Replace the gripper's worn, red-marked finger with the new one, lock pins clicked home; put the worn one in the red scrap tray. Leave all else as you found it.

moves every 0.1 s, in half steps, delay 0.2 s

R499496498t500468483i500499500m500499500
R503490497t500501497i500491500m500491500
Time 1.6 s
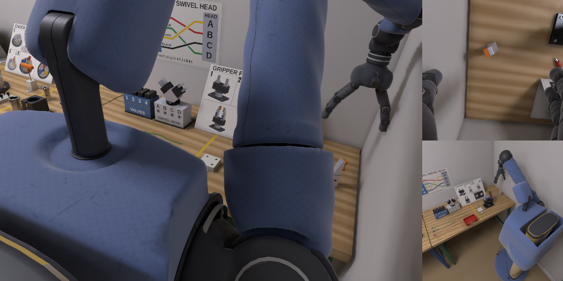C533 R622603450496600497408497539152t500411678i515590678m485590678e533481392

R497484499t500510500i500488500m500488500e502494493
R481474507t500512500i500489500m500489500e498480477
R455466518t500513500i500490499m500490499e492472469
R453470518t500510500i500489499m500489499e489480478
R472484511t500507500i500489500m500489500
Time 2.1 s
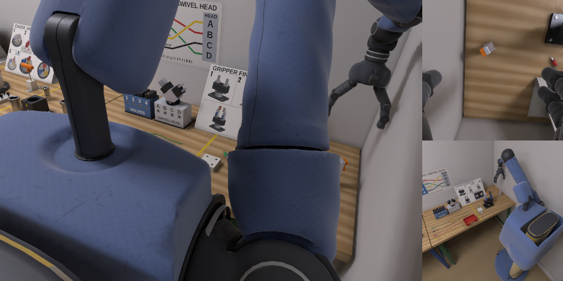C533 R620600451496600497408497539137t500418677i515577679m485577679e534478388

Rt500506500i500488500m500488500
Rt500507500i500488500m500488500
Rt500508500i500488500m500488500
Rt500509500i500488500m500488500
R495494498t500509500i500488500m500488500
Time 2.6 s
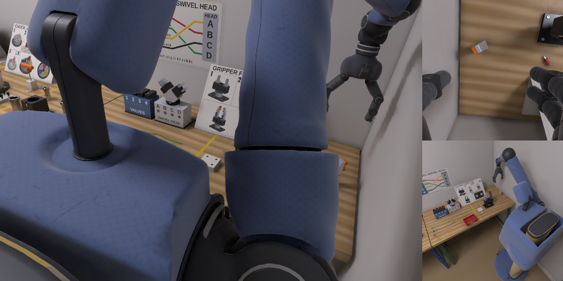C533 R615598454496600497408498539106t500431677i515559678m485559678e531475385

Rt500509500i500488500m500488500
Rt500509500i500488500m500488500
R495494498t500510500i500488500m500488500
Rt500510500i500488500m500488500
R495494498t500512500i500488500m500488500
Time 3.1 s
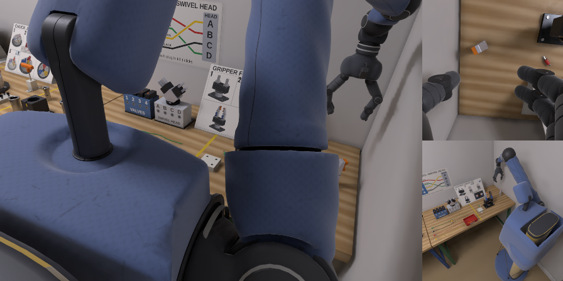C533 R615597453496600497408498539075t500444677i515542678m485542678e531475385

Rt500512500i500488500m500488500
Rt500512500i500488500m500488500
Rt500512500i500495500m500495500
Rt500512500i500495500m500495500
Rt500512500i500497500m500497500
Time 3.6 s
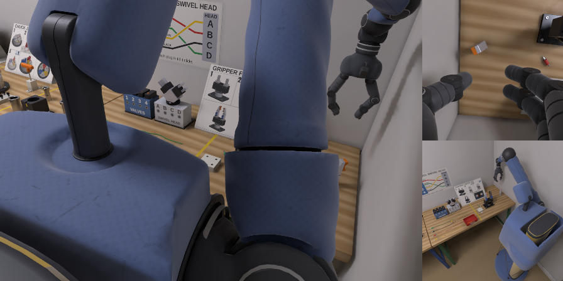C533 R614597453496600497408498539041t500461677i515525678m485525678e531474385

Rt500502500i500498500m500498500
Rt500507498i500492498m500492498
Rt500502500i500499500m500499500
Rt500505500
Rt500503501
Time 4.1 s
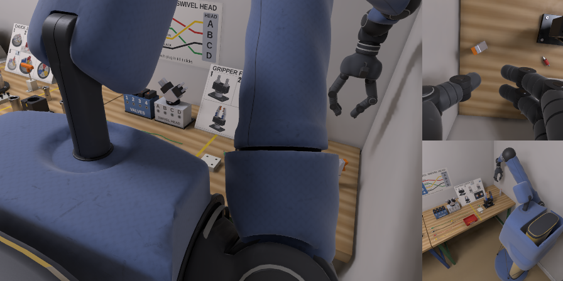C533 R614597453496600497408498539023t500474676i515519677m485519677e531474385

R496488500t500507497i500495498m500495498e509496505
R496476500t500501500i500501500m500501500e509484505
R497464497e509472505
R497456497t500498502e510464505
R497446499e512458502
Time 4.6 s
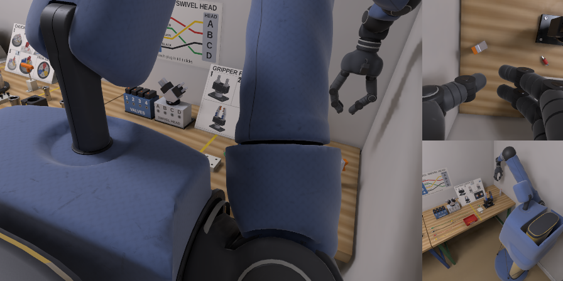C533 R614594453496600497408498539016t500479675i515518677m485518677e531472385

R497444499e511458500
R497450499e510462503
R496454500e510464505
R496458500e509464507
R497454499e510462505
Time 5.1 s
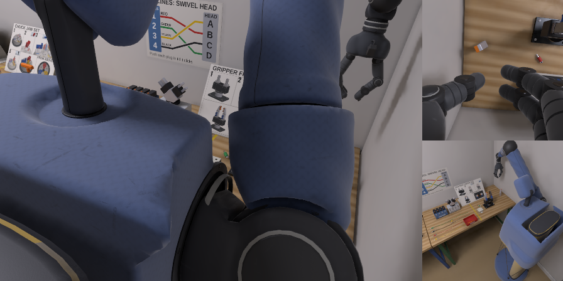C533 R614581453496600497408498539020t500478677i515520678m485520678e531461384

R497456497e510462505
R497456497e510464505
R497458497e509466507
R497458499e509464507
R496454500e510462505
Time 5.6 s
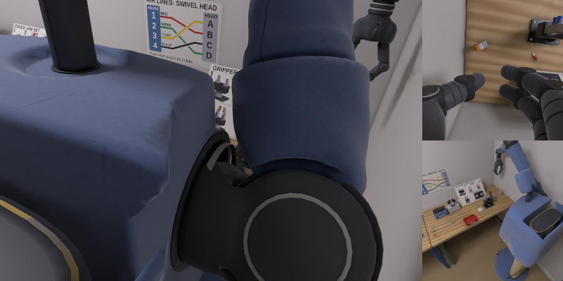C533 R614570453496600497408498539020t500478677i515520678m485520678e531449384

R496456500e510464505
R497458499e510466505
R497458499e511466506
R497460497e509466507
R495470498e509470512
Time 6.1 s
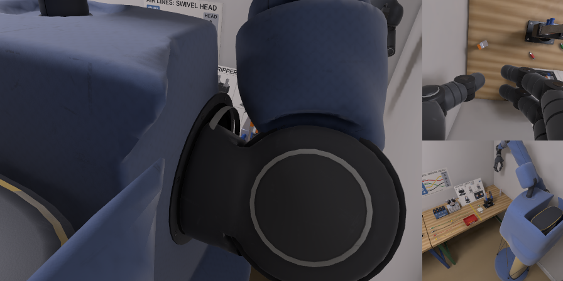C533 R614559453496600497408498539020t500478677i515520678m485520678e531438384

hold
hold
R497498499
hold
hold
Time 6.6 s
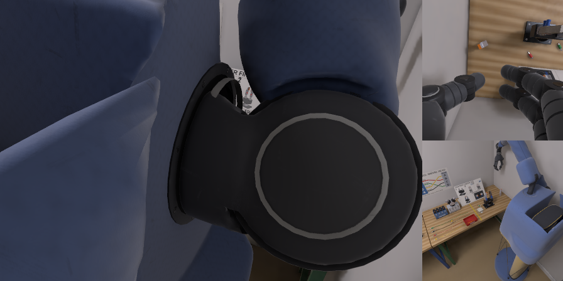C533 R614555453496600497408498539020t500478677i515520678m485520678e531432385

hold
B500502499
B498508496
B497515492
B496521489
B494528486
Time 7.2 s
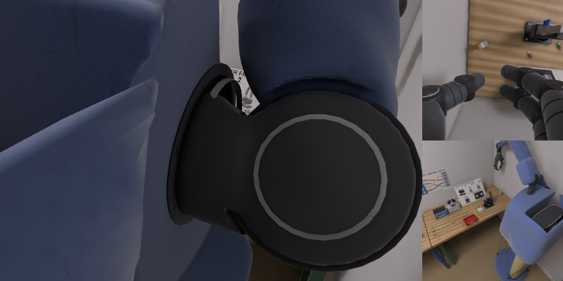C533 R614555453496600497408498540020t500478677i515520678m485520678e529432385

B493535482
B492542479
R497496499 B491547476
B490552473
B490557471
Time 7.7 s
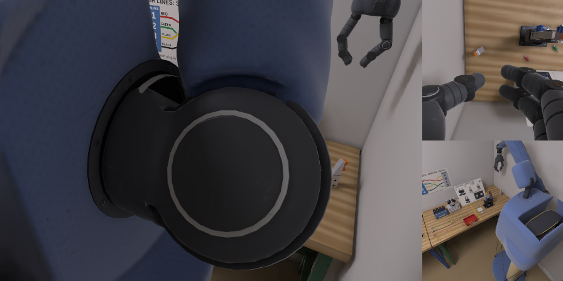C533 R606554447496600497411498545020t500478677i515520678m485520678e517432384

B489561469
B488565467
B488568465
B488569464
B487571464
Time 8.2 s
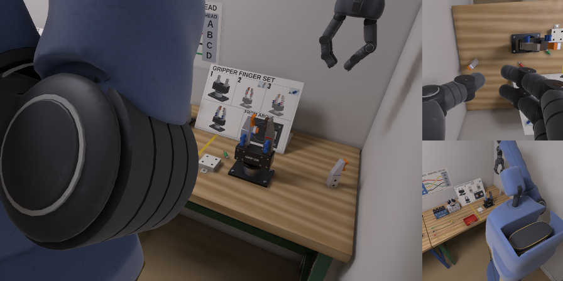C533 R591554438496600498416498555020t500478677i515520678m485520678e496432385

B487572464
B487572463
B487572463
B488570465
B488567466
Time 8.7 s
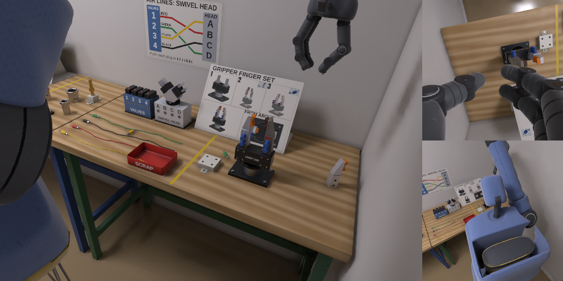C533 R571554429496600498424498565020t500478677i515520678m485520678e470432390

B488565467
B489562468
B490557471
B490552474
B491547476
